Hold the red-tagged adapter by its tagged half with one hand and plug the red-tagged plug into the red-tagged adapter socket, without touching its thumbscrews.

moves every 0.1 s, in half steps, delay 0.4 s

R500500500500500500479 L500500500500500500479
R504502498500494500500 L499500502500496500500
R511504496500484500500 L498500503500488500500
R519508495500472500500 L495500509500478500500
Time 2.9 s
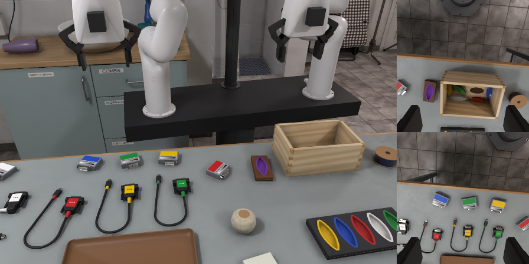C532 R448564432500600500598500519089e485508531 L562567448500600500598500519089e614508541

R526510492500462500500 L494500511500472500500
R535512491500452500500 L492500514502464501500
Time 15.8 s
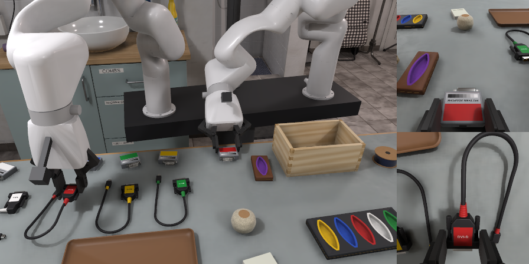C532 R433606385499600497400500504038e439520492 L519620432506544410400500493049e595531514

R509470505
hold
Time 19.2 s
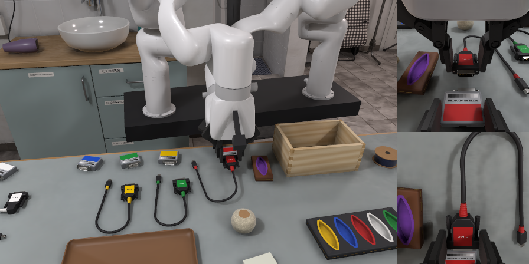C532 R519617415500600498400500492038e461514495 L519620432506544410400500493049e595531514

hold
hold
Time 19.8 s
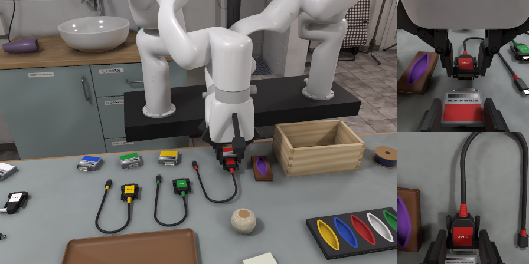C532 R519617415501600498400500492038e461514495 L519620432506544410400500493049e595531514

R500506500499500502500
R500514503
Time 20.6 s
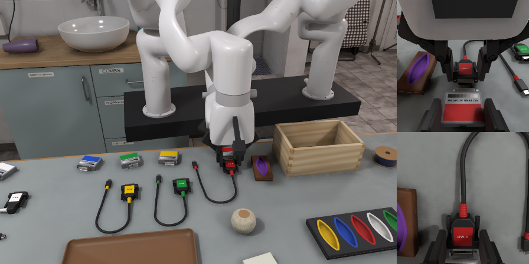C532 R519620416500600497400500492038e461514495 L519620432506544410400500493049e595531514

R501502508 L501500498
R501500508 L501500496498500499500
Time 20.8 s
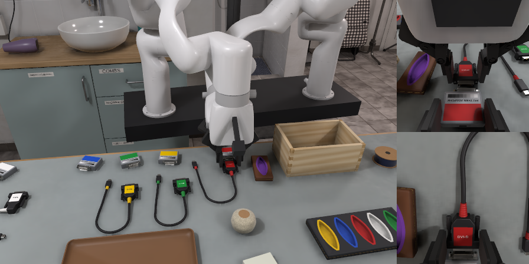C532 R519620416500600497400500492038e461514495 L519620432506544410400500493049e595531514

R501502511 L505498491
R502504514503498500500 L507498485497498500500
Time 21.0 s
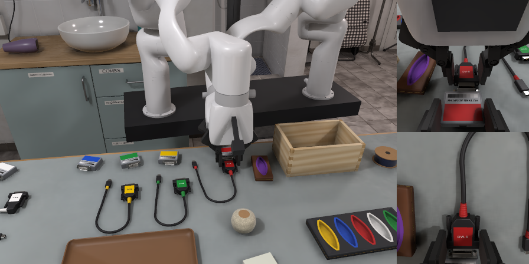C532 R519620417500600497400500492038e461513496 L519620432506544410400500493049e595531514

R504506518504498501500 L510496480
R504508521506498502500 L512496474496496499500
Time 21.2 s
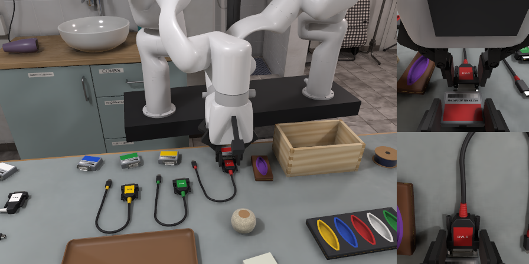C532 R518620418500600497400500492038e461513496 L519620432506544410400500493049e595531514

R504510524 L516494469
R505512526507498500500 L518494466
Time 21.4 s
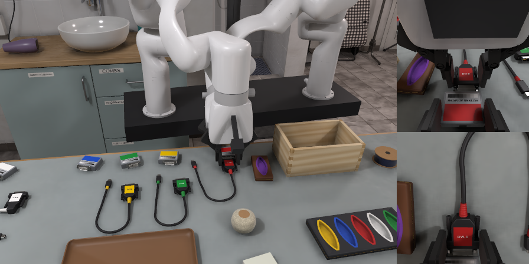C532 R518620418500600496400500492038e461513497 L519620432506544410400500493049e595531514

R504512528509498502500 L520494465
R504514528 L518494466494494501500
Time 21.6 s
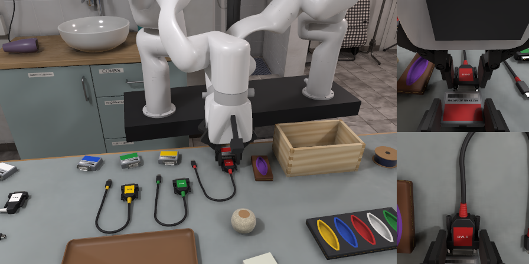C532 R518620418500600496400500492038e461513497 L519620432506544410400500493049e595531514

hold
hold
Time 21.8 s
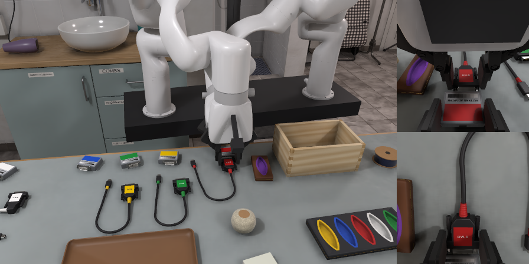C532 R518620419500600496400499492038e461512497 L519620431506544410400500493049e595531514

hold
R503510520507498500500 L515494474496496499500
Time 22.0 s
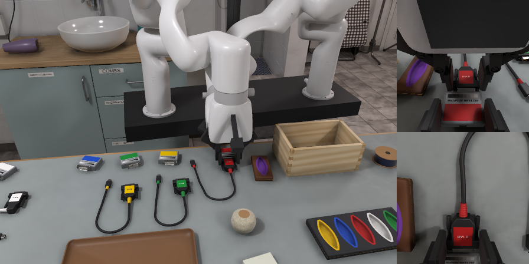C532 R518620419500600496400499492038e461512497 L519620431506544410400500493049e595531514

R502506514504498501500 L511496483496498499500
R501502508503498500500 L506498492498500499500
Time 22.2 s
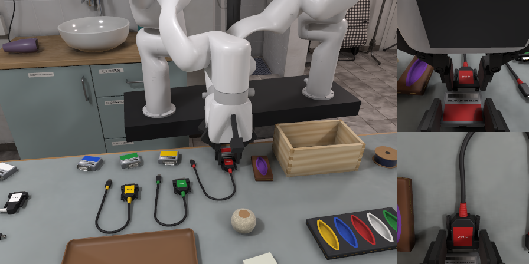C532 R518620419500600497400499492038e461512497 L519620431506544410400500493049e595531514

R502500501 L501500498
R500498497500498500500 L498500503500500500500
R499496494497500500500 L497502508502502501500
R499496494
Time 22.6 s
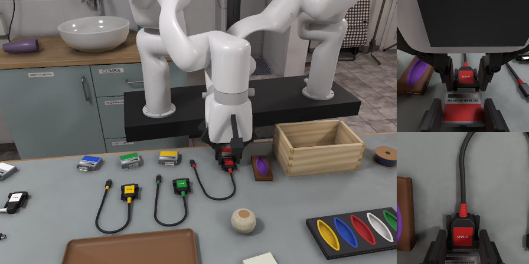C532 R518620419500600497400500492038e461512497 L519620432506544410400500493049e595531514

hold
hold
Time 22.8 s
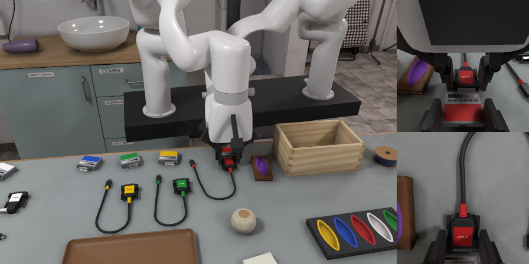C532 R518620419500600497400500491038e461513497 L519620432507544410400500493049e595531514

hold
R501498496 L498502503
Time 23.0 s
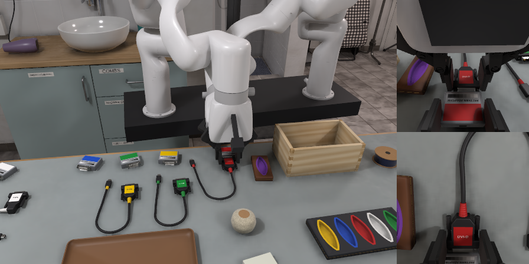C532 R518620419500600497400499492038e461512497 L519620432506544410400500493049e595530514

R501500498500500500518 L500500500500500500500
hold
R500500500
hold
R500498500
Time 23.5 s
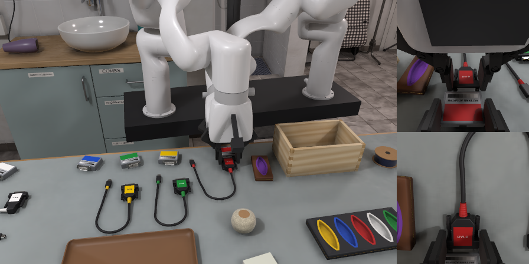C532 R518620419500600497400499492038e461513497 L519620431506544410400500493049e595531514

R500486497
R498470496 L500500500500500500510
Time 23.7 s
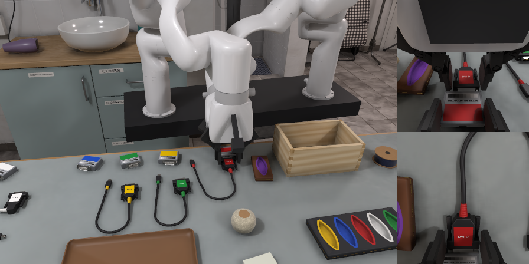C532 R519620419500600497400499492055e461513497 L519620432506544410400500493049e595531514

R496448492 L500500500500500500509
R490432490 L500500500500500500518
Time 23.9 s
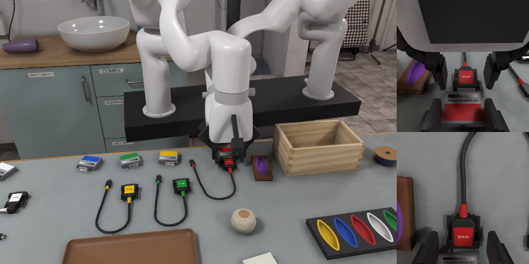C532 R518620419500600497400499492056e461513497 L519620432506544410400500493049e595531514

R482422484
R477424484 L499496502500500500513
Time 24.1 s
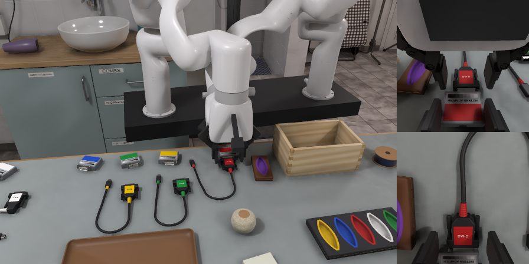C532 R518618419500600497400499492056e462512499 L519620432506544410400500493049e595531514

R469426484 L500472510
R463428482 L499442522
